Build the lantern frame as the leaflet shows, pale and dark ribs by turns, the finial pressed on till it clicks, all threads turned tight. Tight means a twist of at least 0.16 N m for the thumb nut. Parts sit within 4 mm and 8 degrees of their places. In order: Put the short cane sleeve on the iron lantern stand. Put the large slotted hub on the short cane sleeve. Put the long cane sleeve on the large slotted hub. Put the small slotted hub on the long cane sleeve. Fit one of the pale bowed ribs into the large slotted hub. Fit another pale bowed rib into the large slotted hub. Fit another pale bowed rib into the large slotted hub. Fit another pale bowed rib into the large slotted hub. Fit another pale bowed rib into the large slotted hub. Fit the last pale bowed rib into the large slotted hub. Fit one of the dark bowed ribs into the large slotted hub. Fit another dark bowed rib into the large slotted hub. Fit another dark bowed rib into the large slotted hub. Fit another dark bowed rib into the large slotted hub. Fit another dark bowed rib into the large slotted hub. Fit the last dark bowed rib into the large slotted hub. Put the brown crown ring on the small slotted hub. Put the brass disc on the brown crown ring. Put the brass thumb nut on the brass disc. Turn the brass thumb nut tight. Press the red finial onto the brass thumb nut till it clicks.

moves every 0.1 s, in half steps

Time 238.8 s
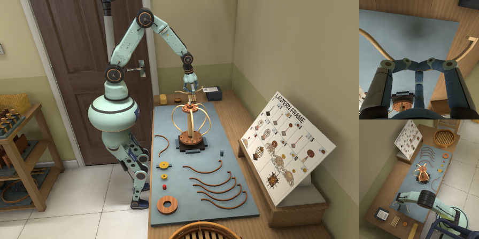C532 R521674623514599503593488464002t500493631i506503632m488507631e452549611

R497398492506514481500
R492402479506516483500
R481416456505522487500
R471436433503530492500
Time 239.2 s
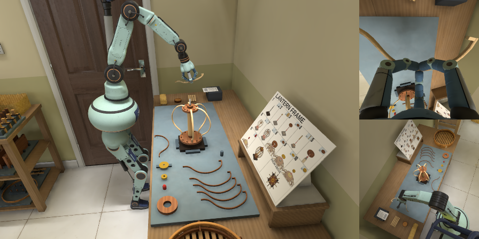C532 R519653618527596505585479452002t500493631i506503632m488507632e434539607

R463462417502534498500
R458484410502534502500
R458498404502534504500
R457502402500536504500
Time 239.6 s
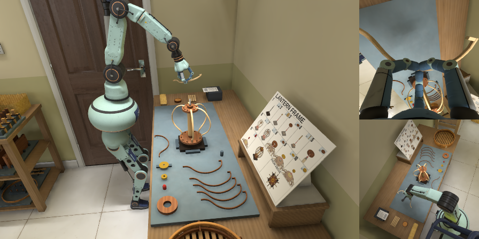C532 R511648599528596500570479432002t500493631i506503632m488507632e423535603

R457502402500538504500
R457500402500538504500
R457502402500540504500
R457502402500540504500
